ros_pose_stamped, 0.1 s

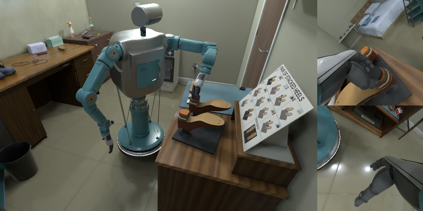R 108 -384 426, -49 -14 -86, 86 4 -50, 96, tips 15 -12 123, 21 106 124, 4 106 125. L 559 58 924, 0 -1 -100, -37 93 -1, 35, tips 16 -19 124, 24 -70 125, 6 -69 125. Base. Camera 1152 -711 1476, -65 52 -55, 62 78 1
right_pose: {position: {x: 0.1075, y: -0.3838, z: 0.4260}, orientation: {x: -0.654, y: -0.708, z: 0.227, w: 0.140}}
right_gripper: {position: 0.0960}
right_thumb: {thumb_x: 0.0150, thumb_y: -0.0121, thumb_z: 0.1230}
right_index: {index_x: 0.0212, index_y: 0.1057, index_z: 0.1242}
right_middle: {middle_x: 0.0041, middle_y: 0.1064, middle_z: 0.1253}
left_pose: {position: {x: 0.5591, y: 0.0579, z: 0.9235}, orientation: {x: -0.191, y: 0.982, z: -0.006, w: 0.001}}
left_gripper: {position: 0.0351}
left_thumb: {thumb_x: 0.0156, thumb_y: -0.0193, thumb_z: 0.1244}
left_index: {index_x: 0.0242, index_y: -0.0697, index_z: 0.1254}
left_middle: {middle_x: 0.0057, middle_y: -0.0692, middle_z: 0.1248}
base: {forward: 0.0000, left: 0.0000, turn_left: 0.000}

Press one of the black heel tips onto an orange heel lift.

right_pose: {position: {x: 0.1075, y: -0.3838, z: 0.4259}, orientation: {x: -0.654, y: -0.708, z: 0.227, w: 0.140}}
right_thumb: {thumb_x: 0.0150, thumb_y: -0.0120, thumb_z: 0.1231}
right_index: {index_x: 0.0212, index_y: 0.1056, index_z: 0.1243}
right_middle: {middle_x: 0.0040, middle_y: 0.1063, middle_z: 0.1253}
left_pose: {position: {x: 0.5591, y: 0.0579, z: 0.9175}, orientation: {x: -0.191, y: 0.982, z: -0.006, w: 0.001}}
left_gripper: {position: 0.0201}
left_thumb: {thumb_x: 0.0196, thumb_y: -0.0594, thumb_z: 0.1095}
left_index: {index_x: 0.0210, index_y: -0.0484, index_z: 0.1188}
left_middle: {middle_x: 0.0054, middle_y: -0.0510, middle_z: 0.1178}
